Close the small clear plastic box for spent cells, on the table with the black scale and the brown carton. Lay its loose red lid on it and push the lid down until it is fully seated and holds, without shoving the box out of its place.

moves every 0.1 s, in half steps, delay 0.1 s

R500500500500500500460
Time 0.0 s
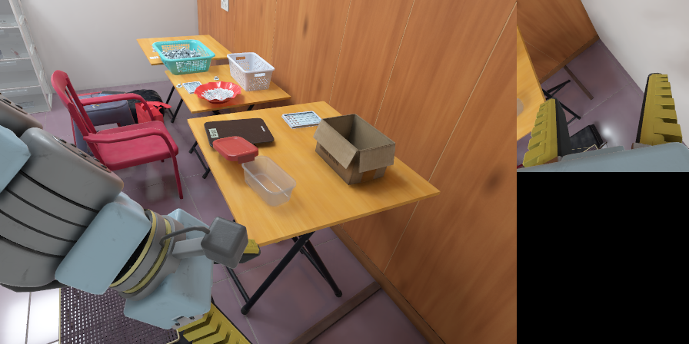C537 R503578297566573513508511401092e418535327

R497500517497496499460
R492500542492492498460
R484502576485486496462
R478502604479480495500
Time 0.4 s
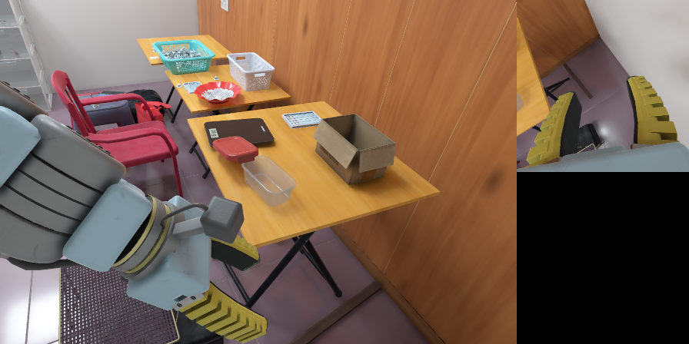C537 R502577304567573513513506401050e416535331

R473504617477476494500
R475502620477474494500e437510571
R473504622477474494500e434510564
R472502620476476492500e436504562
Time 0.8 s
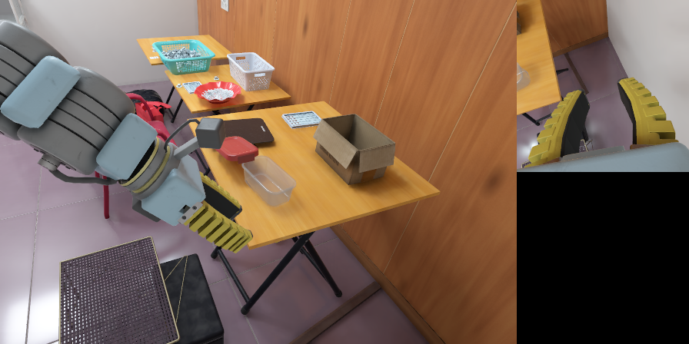C537 R496578329567573513531488406041e405537347

R473502622476474492500e439500560
R473504622474474493500e444500552
R473504622474474493500e447500550
R473502622476472492500e453496548
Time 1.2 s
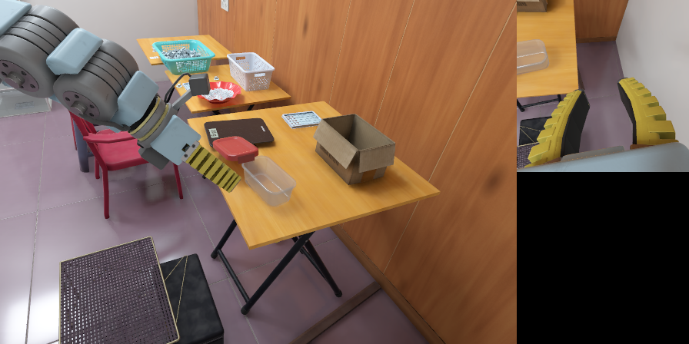C537 R489578359569572512549466419041e389537363

R474502619476472492500e459494547
R474502619473472492500e464492546
R475502620473472492500e468492546
R472504620471470493500e474494544
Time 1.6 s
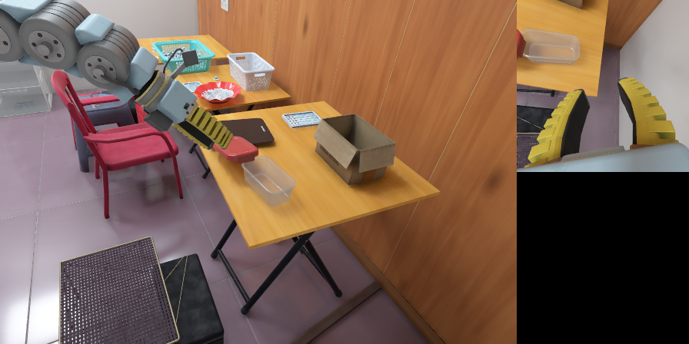C537 R484579383570570512560450438041e382536371

R474500619470468491500e479494543
R474500619470466491500e486496541
R474500619468464492500e494498538
R474504616464462493500
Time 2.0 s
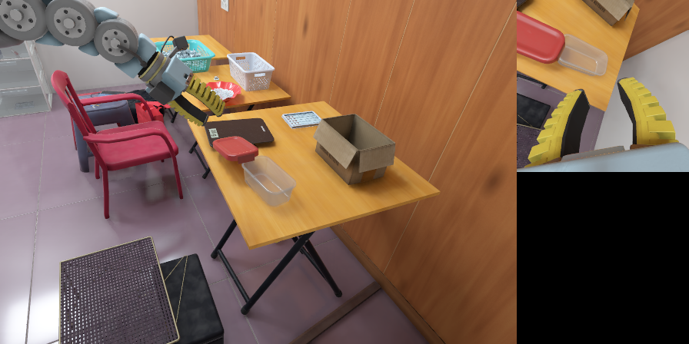C537 R478579410572569513568435468041e377534381

R476502611463460491500
R479500598462460490500
R481504583460458491500
R488500571463458491500
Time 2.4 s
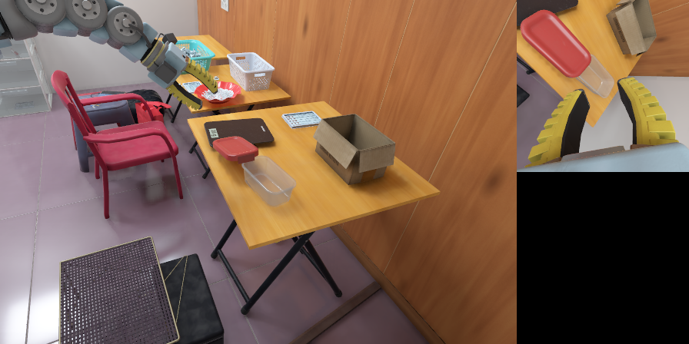C537 R472579433573567514566426510041e378535390

R487502549467464494500
R494498531474472493500
R498500518483480497500
R497504509490488499500
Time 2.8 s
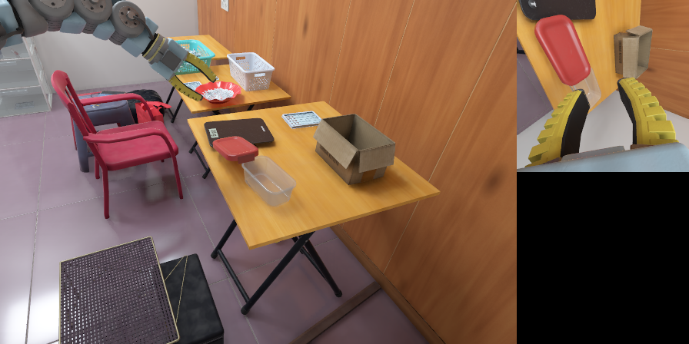C537 R470579444573566516555428543041e380535394

R498502504494494499500
hold
hold
hold
hold
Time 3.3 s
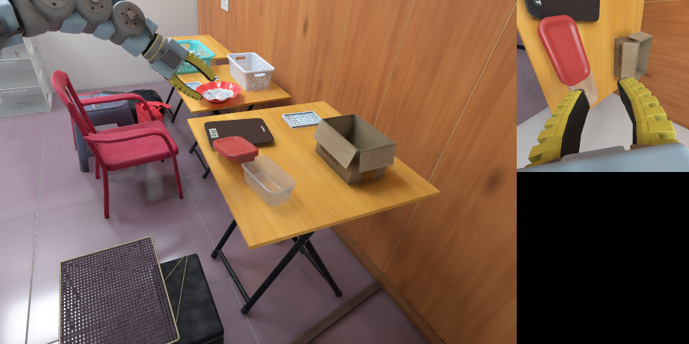C537 R470580444573566517553430547041e381535394

R500504500
R500512500e501512502
R500524500e501524502
R499536498e501534502
R500544500e503540501
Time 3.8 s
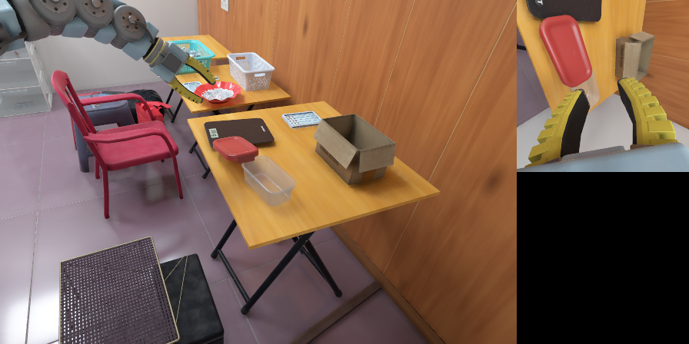C537 R470584444573566517553430547041e381540394

R500546500e504544499
R500544500500500500500e502542499
R500540500e502540499
R500536500e501538502
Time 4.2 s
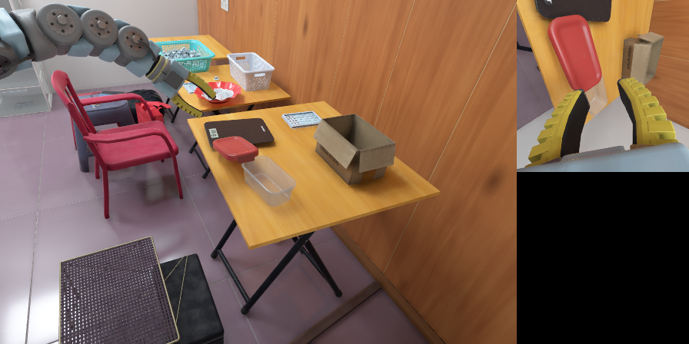C537 R470593444573566517553430547041e381547394

R500536500e501538502
R500536500e500538500
R500538500e500538500
R500538500e500538500
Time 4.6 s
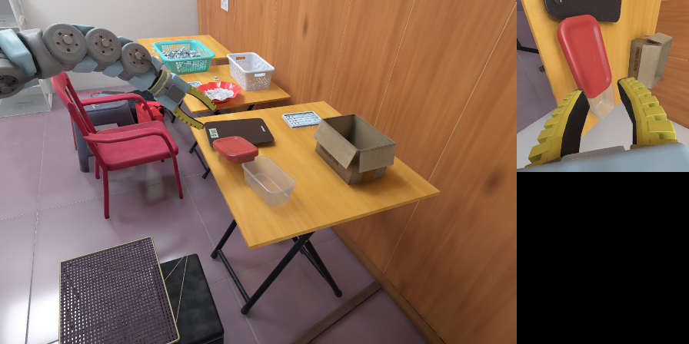C537 R470602444573566517553430547041e381557394

R500538500e500538500
R500538500e500538500
R500538500e500538500
R500536500e500538500
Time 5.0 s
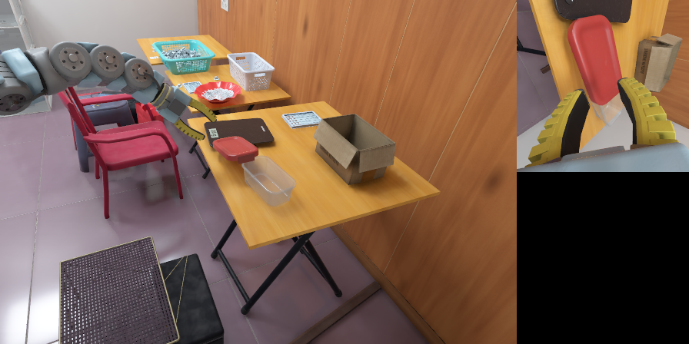C537 R470610444573566517553430547041e381564394

R500538500e500538500
R500536500e500538500
R500536500e500538500
R498532501e498536501
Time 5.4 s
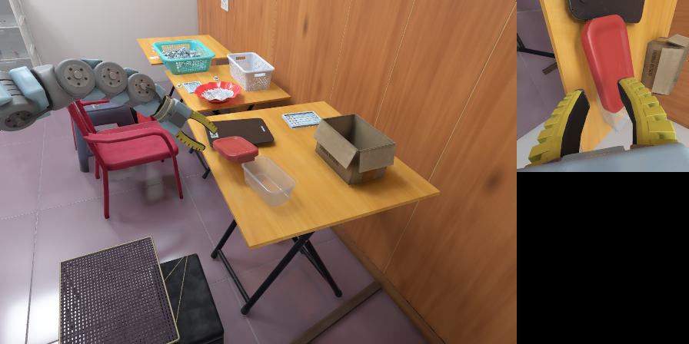C537 R470619444573566517553430547041e381575394

R500524500e498530504
R500512500e499518503
hold
hold
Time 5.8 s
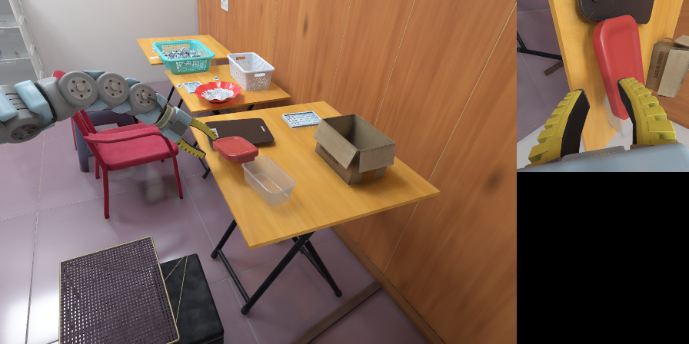C537 R470623444573566517553430547041e381579394

hold
hold
R514504503
R528508505
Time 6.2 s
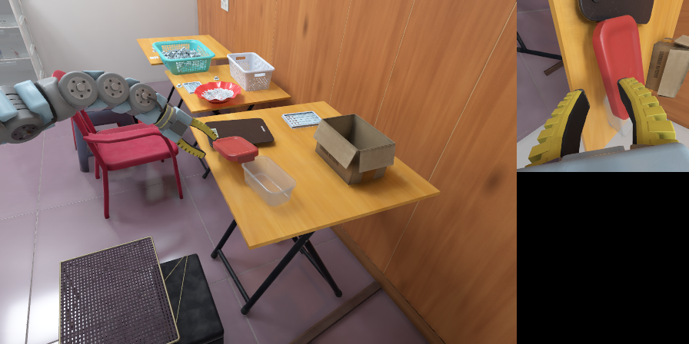C537 R470623445573566517553430547041e381579394

R534514508
R533518509502500499500
R527514508
R518512505
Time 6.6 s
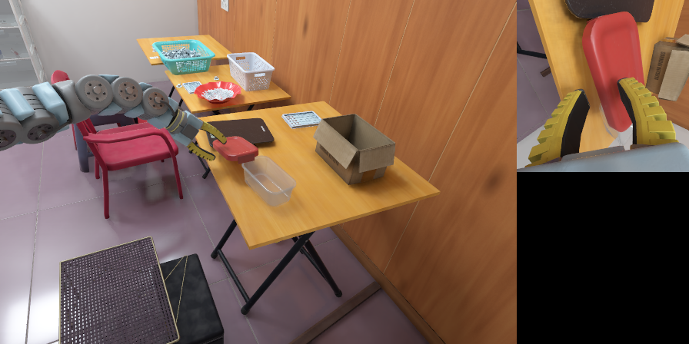C537 R477627446573566517553429547041e388579395

R510510501
R507508500
hold
hold
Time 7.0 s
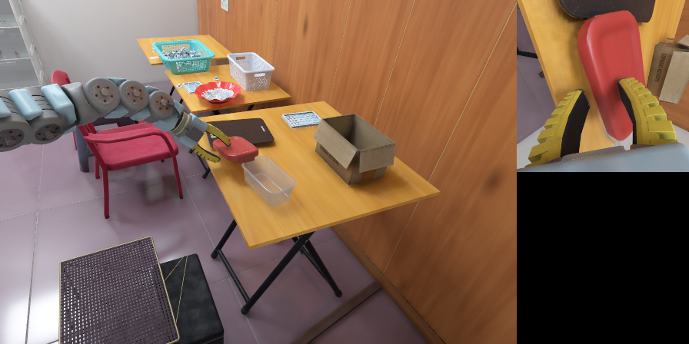C537 R480629447573566517553429547041e391580396

R499500498500500500471
R500500500
hold
hold
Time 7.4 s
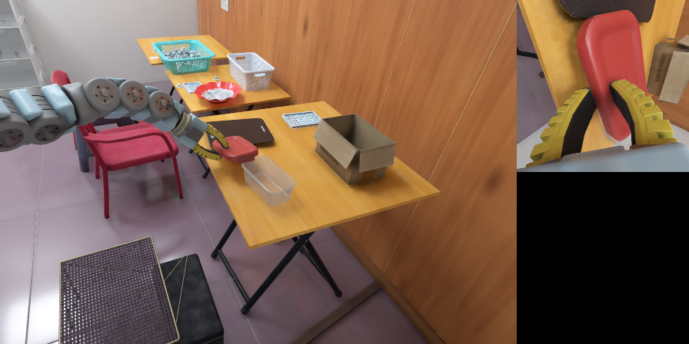C537 R480628447573566517553429547019e391580396

hold
hold
R501492497501500502495
R502480496504498499500
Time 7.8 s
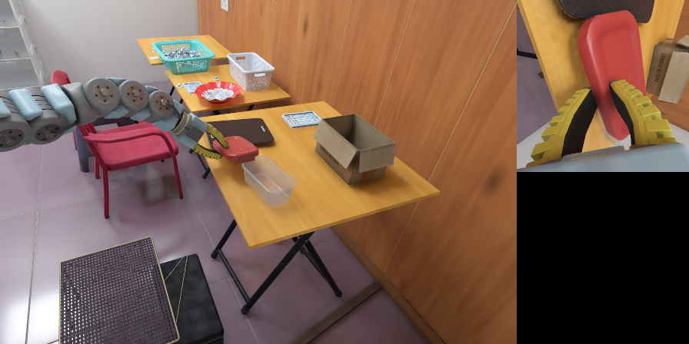C537 R479628447573566517553429547018e391579396

R512474485513494494500
R522474468519490489500
R533480449521490488500
R542484438523490487500
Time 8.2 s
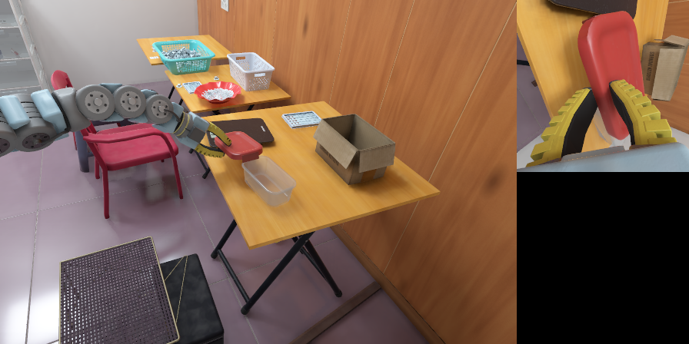C537 R483623442575561528548422542018e389581391

R546490433521490488500
R547492430519490489500
R545494431519492489500
R542498433518492490500
